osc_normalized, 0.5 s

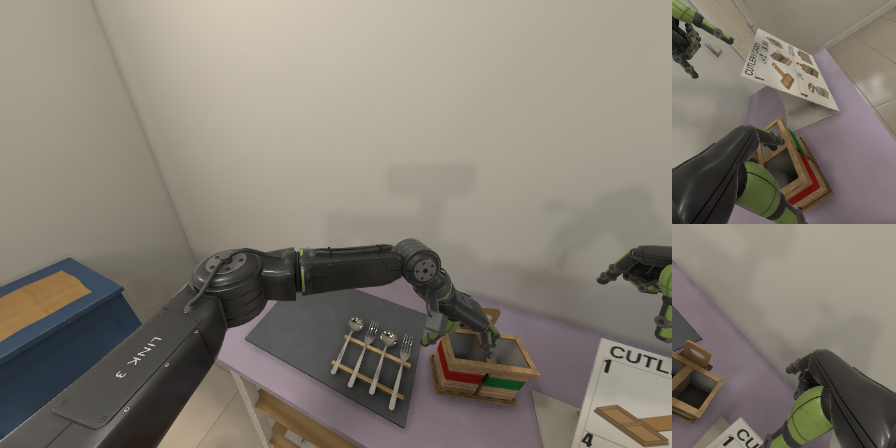R 387 -474 329, 0 0 -100, 98 -17 0, 68, tips 15 -10 124, 15 102 125, 6 43 74, -10 41 66, -21 40 59. L 397 -234 183, -1 -3 -100, 12 99 -3, 96, tips 15 12 123, 24 -106 124, 6 -106 125, -10 -40 66, -21 -39 59. Camera 113 -2 632, 86 3 -51, 3 -100 0

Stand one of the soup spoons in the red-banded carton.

[-0.058, -0.047, 0.000, 0.000, 0.000, -0.031, -0.42, 0.000, 0.000, 0.000, 0.000, 0.000, 0.000, 0.000, 0.000, 0.000, 0.000, 0.000, 0.000, 0.000, 0.000, 0.000, 0.009, 0.017, -0.002, 0.002, 0.003, 0.005, -1.00, 0.000, 0.000, 0.000, 0.000, 0.000, 0.000, 0.000, 0.000, 0.000, 0.000, 0.000, 0.000, 0.000, 0.000, 0.000]
